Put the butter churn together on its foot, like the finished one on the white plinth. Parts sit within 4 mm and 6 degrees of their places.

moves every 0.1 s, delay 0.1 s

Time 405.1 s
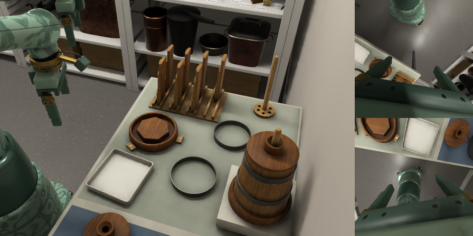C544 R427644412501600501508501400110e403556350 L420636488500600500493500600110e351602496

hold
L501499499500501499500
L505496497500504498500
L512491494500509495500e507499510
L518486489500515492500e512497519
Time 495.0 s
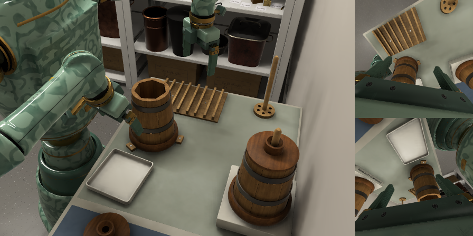C544 R464650398522593529421500562110e406607327 L521645462499600499545500411110e511612531

R490511445497521503500 L564494510503532490500e501500495
R491515447497523504500 L564493508502531490500e501506490
R491522448497522504500 L564494508501531490500e501512486
R491527450497520503500 L564494507500531490500e501513483
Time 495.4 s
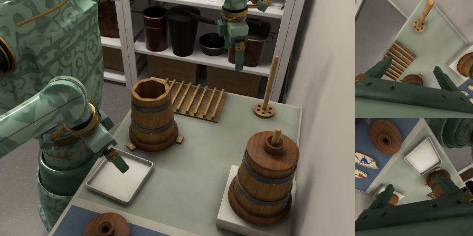C544 R460656376525595518444499583110e386608325 L548642465512599499501499400110e511614526

R492529454497517503500 L562494507499530490500
R492528457498515503500 L558494507498528490500
R494523466498512502500 L545496505498523492500
R495517475498510501500 L532498504499516494500
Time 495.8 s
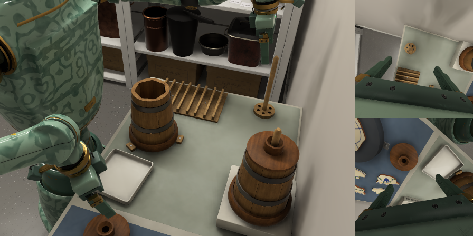C544 R457667358525596510463499593110e376609326 L571640467520597490463499407110e512618517

R497508487499506501500 L517498502499509496500
L507499501500503497500
hold
R500500501
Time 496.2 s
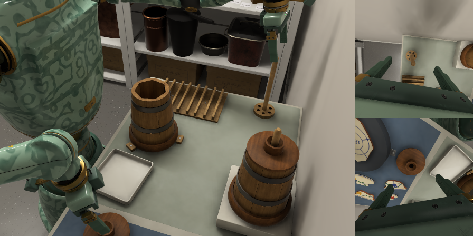C544 R457670355524597508468500595110e375609327 L575640468523597488455500410110e512617516

hold
hold
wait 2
L501511499500500500460
L503523499500500500460
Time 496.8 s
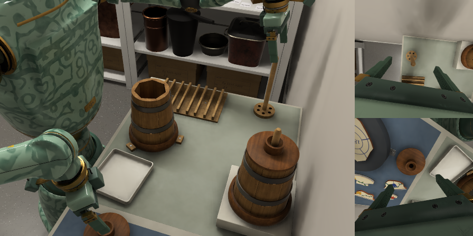C544 R457670355524597508468500595110e375609327 L575640468523597488456500410110e512618516

L503532499500500500460
L501533500500500499474
L499532501
L499526501
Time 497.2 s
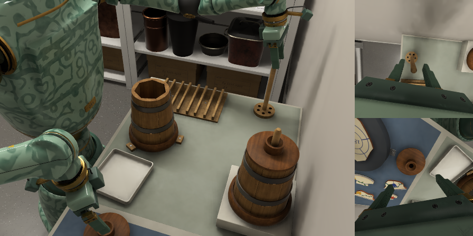C544 R457670355524597508468500595110e375609327 L576653467524597489456500410045e510626517

L500515501
L500505500
hold
hold
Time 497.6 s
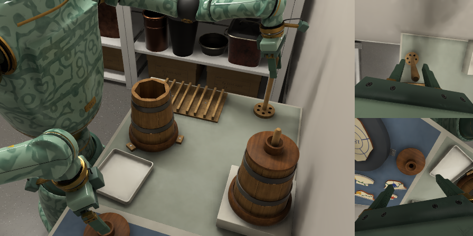C544 R457670355524597508468500595110e375609327 L576659467524596488456500410045e509628517

L500499500500500500460
L500499500500500500460
L499499500500500500472
L499499501
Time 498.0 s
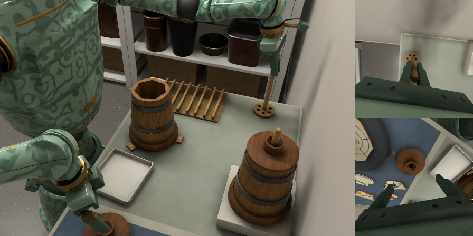C544 R457670355524597508468500595110e375609327 L576659467524596489456500410014e509628517

L499497501
L498488500
L494476498
R499499500 L484465496
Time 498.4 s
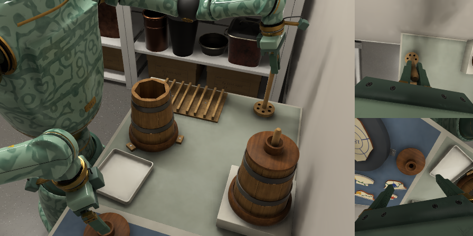C544 R457670355524597508468500595110e375609327 L575654467524596488456500410014e510626517

L475458493
L467453491
L464451490
L462450490
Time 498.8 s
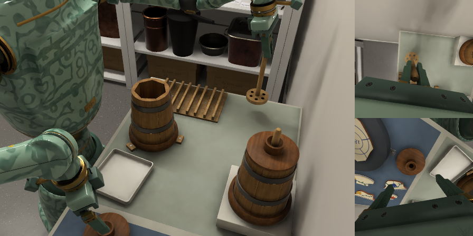C544 R457670355524597508468500595110e375609327 L563635464525596489456501410014e511618521

L462450489e503452511
L460450489
L458452489e497448508
L453458488e494451506
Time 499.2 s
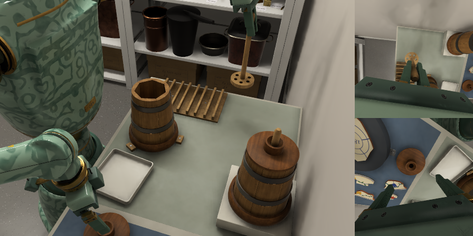C544 R457670355524597508468500595110e375609327 L547616459524596489456501410014e512598525

L449464487e492455504
L444473485
L441481483
L440490483
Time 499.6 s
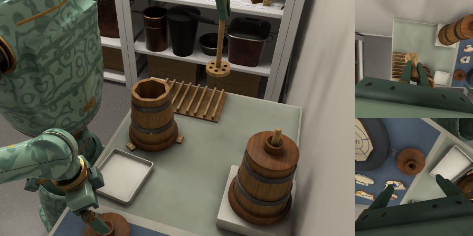C544 R457670355524597508468500595110e375609327 L525604453525596489456501410014e508582525

L439495483500500502500
L438498483
L438499483
L439503483
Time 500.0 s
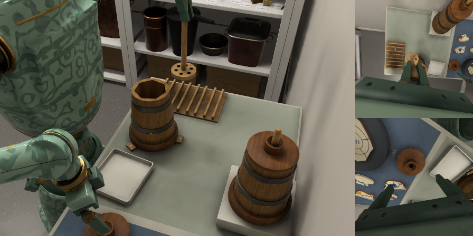C544 R457670355524597508468500595110e375609327 L500603446524597489456500410014e505572519

L443506484e492485474
L457510488
L473513493
L487509497
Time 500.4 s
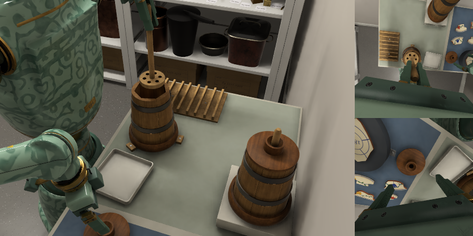C544 R457670355524597508468500595110e375609327 L482607441524597489456501410014e503568510

hold
L498500500
hold
hold
hold
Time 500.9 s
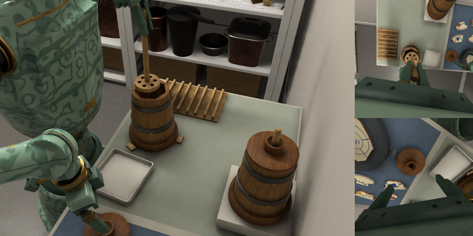C544 R457670355524597508468500595110e375609327 L481608441523597489456500410014e503568510

L502506502
L504514502499500499500
L503518502
L501520501500500500500
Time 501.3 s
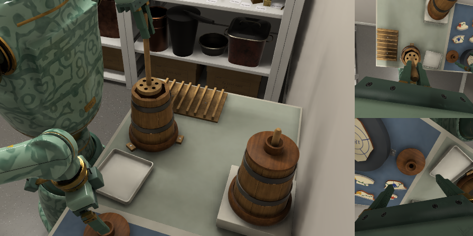C544 R457670355524597508468500595110e375609327 L482613442524596488456500410014e504572510

L500527501
L500535500
L500541500
L500544500
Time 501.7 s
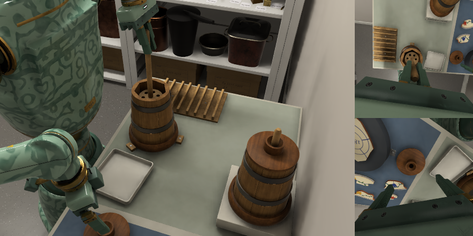C544 R457670355524597508468500595110e375609327 L482627441524596488456500410014e508581509

L499546501e509535495
L499544501e508537496
L499536501e505532496
L500528501
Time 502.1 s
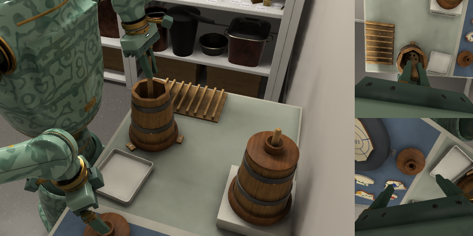C544 R457670355524597508468500595110e375609327 L482645442523597488456500410014e511595507

L500515500
hold
hold
hold
hold
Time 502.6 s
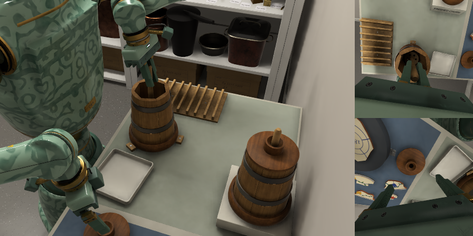C544 R457670355524597508468500595110e375609327 L482649442523597488456500410014e512599507

L499502500
L498505500501500499500
L498507500
L499506500
hold
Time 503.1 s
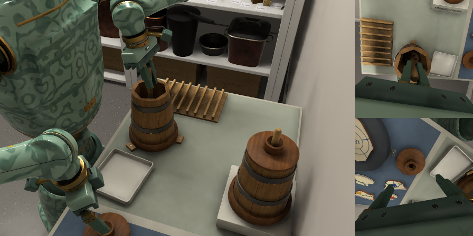C544 R457670355524597508468500595110e375609327 L481651441524596489456501410014e512600506

hold
hold
R500500500500500500460 L500500500500500500540
R500500500500500500460 L500500500500500500540
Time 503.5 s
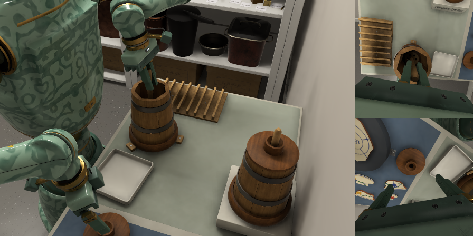C544 R457670355524597508468500595107e375609327 L481651441524596489455501410019e512600506

R500499501500500500473 L500500501500500500530
R499499501
hold
L499499500
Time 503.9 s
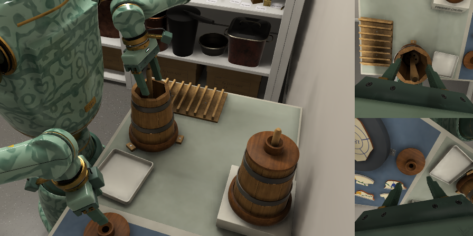C544 R457670355524597508468500595065e375609327 L481652442524596489455501410065e512600506

R500501500 L499497500
R500508500 L500487500
R500516500 L500475500
R499525500 L499466500
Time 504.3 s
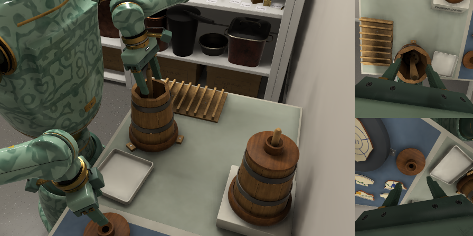C544 R457672355524597508468500595065e375610327 L481648442524596489456501410065e511596506

R499530500 L501462501
R499527500 L510458506e496475514
R499518501 L521458513
R500509501 L535466522
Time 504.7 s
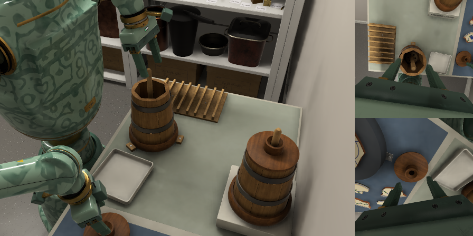C544 R457683354524597509468500595065e377613327 L484632443524596489455501410065e510585512

L546478528
L552488531
L554494532
L555498533
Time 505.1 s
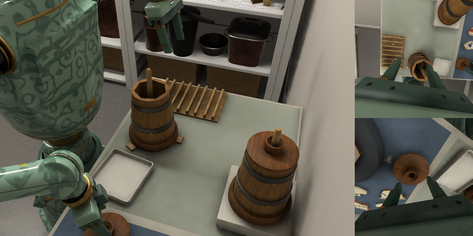C544 R457685355524597509468500595065e377613327 L503623454524597489455500410065e509589530

L555500533
L554501532
L551501530
L541501524
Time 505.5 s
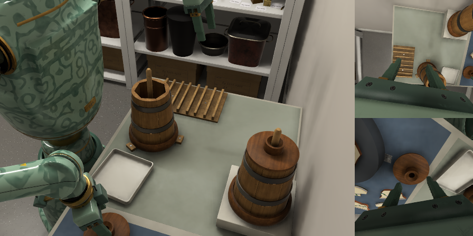C544 R457685355524597509468500595065e377613327 L526623468523597489455500410065e507596542

L528500517
L515500509
hold
hold
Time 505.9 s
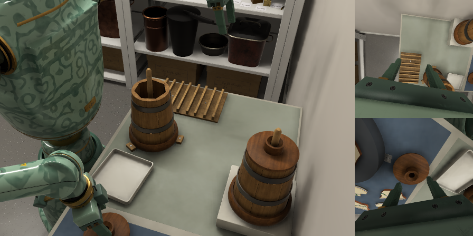C544 R457685355524597508468500595065e377613327 L536623474524597489455501410065e507599545

hold
hold
R500509498500500499500
R500518497
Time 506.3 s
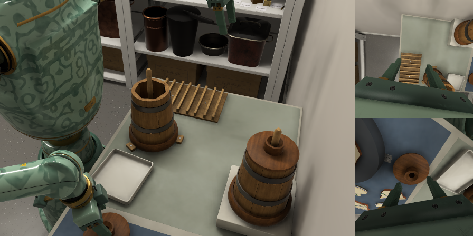C544 R457685355525597508468500595065e377613327 L536623474524596489456501410065e507599544

R500521497499500499500
R500518498
R499511500
hold
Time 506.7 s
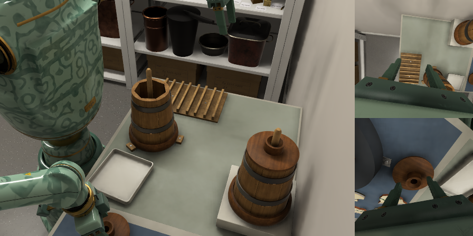C544 R457693354526596508468501595065e378615327 L536623474524596489456501410065e507599544

hold
hold
hold
R500500500500500500460
R500500500500500500460
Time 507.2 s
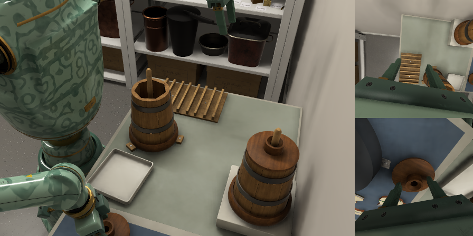C544 R457694354526596508468501595065e378616327 L536623474524596489456501410065e507599544

R500500501500500500460
R500499501500500500460
R500497501
R500489502
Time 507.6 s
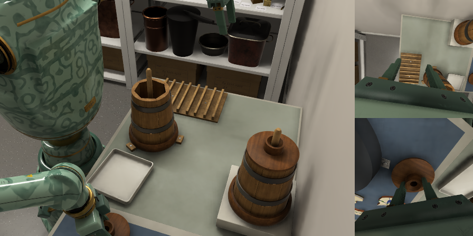C544 R457693354526596508468501595040e379616327 L536623473524596489456501410065e507599544

R502478506
R507469517
R512462528
R515460537
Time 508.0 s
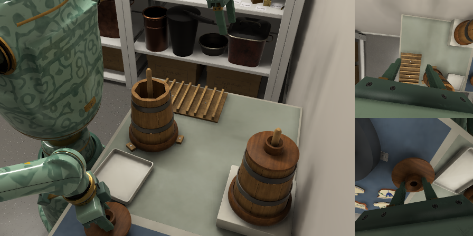C544 R460682360526596508468501595040e381614326 L536623473524596489456501410065e507599544

R517460541
R518460542e541494499
R517459542
R517458542500499501500
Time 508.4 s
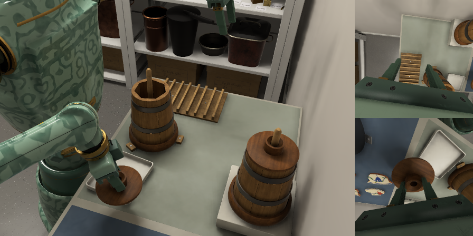C544 R467665378526596508468501595040e398612326 L536623473524596489456501410065e507599544

R517459542
R518460541
R518459542
R517459542
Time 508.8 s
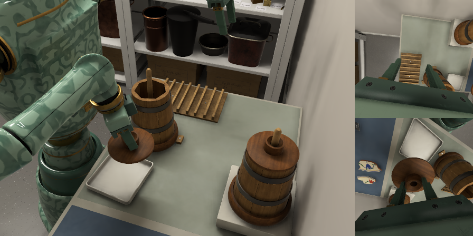C544 R474648395525597508467501595040e420605332 L536623473524596489456501410065e507599544

R517459542
R517460541
R516462539
R512469531
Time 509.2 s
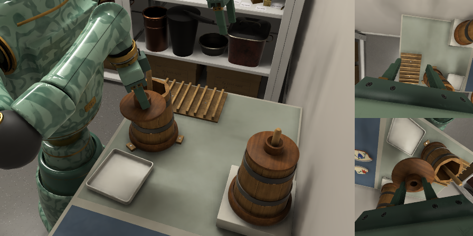C544 R481631412524597508467500595040e438594344 L536623474524596489456501410065e507599544

R508478521
R504489510
R501496503
hold
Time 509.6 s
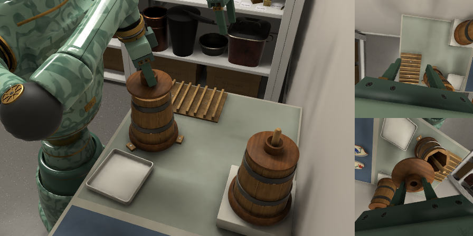C544 R483625418525597508467500595040e442590349 L536623473524596489456501410065e507599544

hold
hold
R499500512
R498500524
R497500533
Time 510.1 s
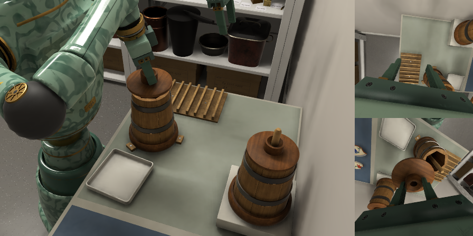C544 R483626423525597508467500595040e445590352 L536623473524596489456501410065e507599544

R496500537
R496500537500500500500
R497501534
R497504527500500500500
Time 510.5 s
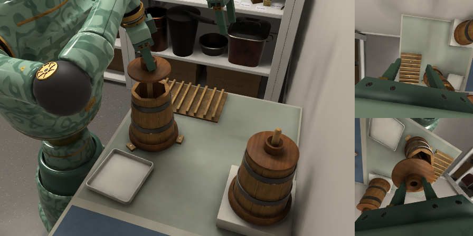C544 R482626438524597508468500595040e454588364 L536623474524596489456501410065e507599544

R498508518
R499510509
R499511502
R499513500
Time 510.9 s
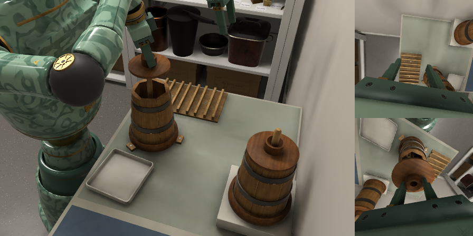C544 R481630443524597508467500595040e456590368 L536623474524596489456501410065e507599544

R499515500
R499519500
R499523500
R500524500
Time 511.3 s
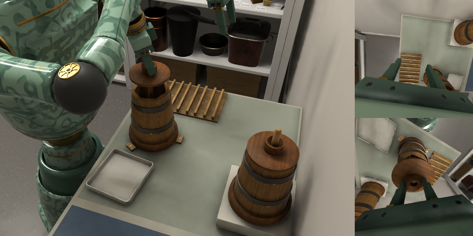C544 R481638443524597508468500595040e457595367 L536623474524596489456501410065e507599544

R500523500
R500518500
R499513500
R499511500
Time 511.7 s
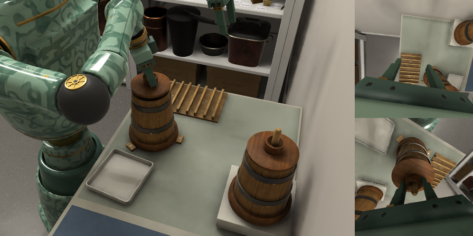C544 R481646443524597508467500595040e457600367 L536623474524596489456501410065e507599544

R499510500
R499506500
hold
hold
R500501500499500501525
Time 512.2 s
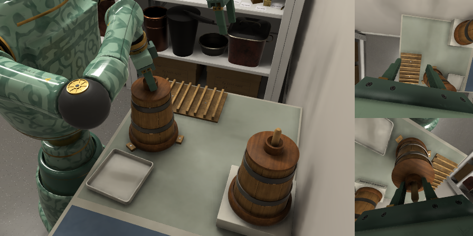C544 R481649443525597509467500595040e457602367 L536623474524596489456501410065e507599544

hold
hold
R499500500
R499497500
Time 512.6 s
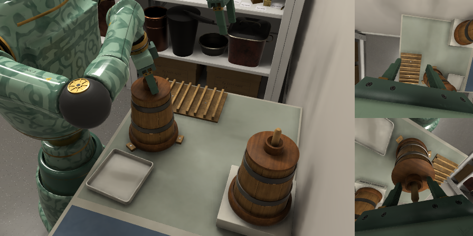C544 R482649443524597508467500594065e458602367 L536623474524596489456501410065e507599544

R499487500
R500475500
R500467500
R502463499
